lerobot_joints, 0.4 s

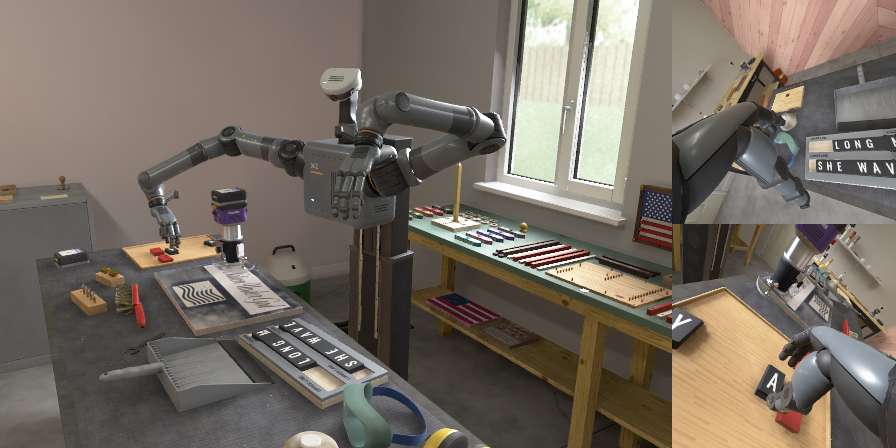R joints 54 97 -88 65 154 -81 -121, 381 -591 46, 0 2 -100, 11 99 2, 54, tips 17 12 123, 27 82 125, 6 82 125, -13 40 66. L joints 69 133 -52 116 -77 70 -145, 427 413 374, 0 0 -100, -90 -43 -1, 96, tips 17 13 122, 29 -106 123, 6 -107 125, -18 -107 121. Torso joints 721. Base. Camera 1280 1308 674, -65 -72 -27, -74 67 1
{"right_j1.pos": 54.2, "right_j2.pos": 96.6, "right_j3.pos": -88.0, "right_j4.pos": 64.8, "right_j5.pos": 153.7, "right_j6.pos": -80.9, "right_j7.pos": -121.3, "right_grip.pos": 56, "right_thumb_x.pos": 16.7, "right_thumb_y.pos": 11.6, "right_thumb_z.pos": 123.5, "right_index_x.pos": 26.7, "right_index_y.pos": 81.8, "right_index_z.pos": 124.6, "right_middle_x.pos": 5.6, "right_middle_y.pos": 81.9, "right_middle_z.pos": 124.7, "right_ring_x.pos": -13.1, "right_ring_y.pos": 40.1, "right_ring_z.pos": 66.4, "left_j1.pos": 69.0, "left_j2.pos": 133.2, "left_j3.pos": -52.1, "left_j4.pos": 115.5, "left_j5.pos": -77.0, "left_j6.pos": 69.9, "left_j7.pos": -144.6, "left_grip.pos": 100, "left_thumb_x.pos": 16.9, "left_thumb_y.pos": 12.6, "left_thumb_z.pos": 122.0, "left_index_x.pos": 29.1, "left_index_y.pos": -106.0, "left_index_z.pos": 123.5, "left_middle_x.pos": 5.6, "left_middle_y.pos": -106.9, "left_middle_z.pos": 124.6, "left_ring_x.pos": -18.0, "left_ring_y.pos": -107.0, "left_ring_z.pos": 121.0, "t1.pos": 720.6, "forward.pos": 0.0, "left.pos": 0.0, "turn_left.pos": 0.0}

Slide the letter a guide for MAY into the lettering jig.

{"right_j1.pos": 53.5, "right_j2.pos": 95.3, "right_j3.pos": -87.9, "right_j4.pos": 63.5, "right_j5.pos": 153.6, "right_j6.pos": -80.9, "right_j7.pos": -122.2, "right_grip.pos": 56, "right_thumb_x.pos": 16.6, "right_thumb_y.pos": 11.8, "right_thumb_z.pos": 123.5, "right_index_x.pos": 26.3, "right_index_y.pos": 82.0, "right_index_z.pos": 124.6, "right_middle_x.pos": 5.6, "right_middle_y.pos": 82.1, "right_middle_z.pos": 124.7, "right_ring_x.pos": -13.2, "right_ring_y.pos": 40.1, "right_ring_z.pos": 66.5, "left_j1.pos": 69.0, "left_j2.pos": 133.1, "left_j3.pos": -52.0, "left_j4.pos": 115.5, "left_j5.pos": -77.0, "left_j6.pos": 70.0, "left_j7.pos": -144.5, "left_grip.pos": 100, "left_thumb_x.pos": 16.8, "left_thumb_y.pos": 12.6, "left_thumb_z.pos": 122.0, "left_index_x.pos": 29.1, "left_index_y.pos": -106.0, "left_index_z.pos": 123.5, "left_middle_x.pos": 5.6, "left_middle_y.pos": -106.9, "left_middle_z.pos": 124.6, "left_ring_x.pos": -18.0, "left_ring_y.pos": -107.0, "left_ring_z.pos": 121.0, "t1.pos": 720.6, "forward.pos": 0.0, "left.pos": 0.0, "turn_left.pos": 0.0}
